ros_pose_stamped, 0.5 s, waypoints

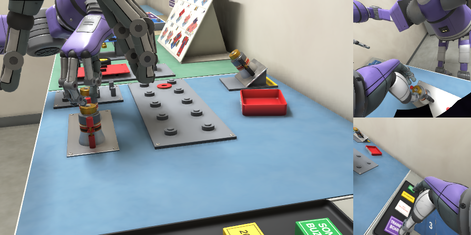R 450 -316 210, 0 0 -100, 100 0 0, 96, tips 15 -12 123, 21 106 124, 4 106 125, -13 107 122. L 454 35 87, 0 0 -100, 60 80 -1, 31, tips 15 -24 125, 24 -70 126, 6 -69 125, -10 -40 66. Base. Camera 457 -708 302, 20 92 -34, 97 -22 -4
right_pose: {position: {x: 0.4502, y: -0.3155, z: 0.2101}, orientation: {x: 0.707, y: 0.707, z: 0.000, w: 0.000}}
right_gripper: {position: 0.0960}
right_thumb: {thumb_x: 0.0149, thumb_y: -0.0120, thumb_z: 0.1231}
right_index: {index_x: 0.0211, index_y: 0.1056, index_z: 0.1242}
right_middle: {middle_x: 0.0039, middle_y: 0.1063, middle_z: 0.1253}
right_ring: {ring_x: -0.0125, ring_y: 0.1067, ring_z: 0.1216}
left_pose: {position: {x: 0.4542, y: 0.0348, z: 0.0868}, orientation: {x: -0.315, y: -0.949, z: 0.003, w: 0.001}}
left_gripper: {position: 0.0306}
left_thumb: {thumb_x: 0.0151, thumb_y: -0.0240, thumb_z: 0.1245}
left_index: {index_x: 0.0240, index_y: -0.0698, index_z: 0.1257}
left_middle: {middle_x: 0.0060, middle_y: -0.0695, middle_z: 0.1252}
left_ring: {ring_x: -0.0101, ring_y: -0.0402, ring_z: 0.0661}
base: {forward: 0.0000, left: 0.0000, turn_left: 0.000}

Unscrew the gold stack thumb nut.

right_pose: {position: {x: 0.4501, y: -0.3157, z: 0.2100}, orientation: {x: 0.707, y: 0.707, z: 0.000, w: 0.000}}
left_pose: {position: {x: 0.4543, y: 0.0340, z: 0.0749}, orientation: {x: -0.748, y: -0.664, z: 0.001, w: -0.002}}
left_thumb: {thumb_x: 0.0152, thumb_y: -0.0236, thumb_z: 0.1248}
left_index: {index_x: 0.0240, index_y: -0.0697, index_z: 0.1257}
left_middle: {middle_x: 0.0060, middle_y: -0.0697, middle_z: 0.1253}
left_ring: {ring_x: -0.0099, ring_y: -0.0402, ring_z: 0.0665}
base: {forward: 0.0001, left: 0.0000, turn_left: 0.000}
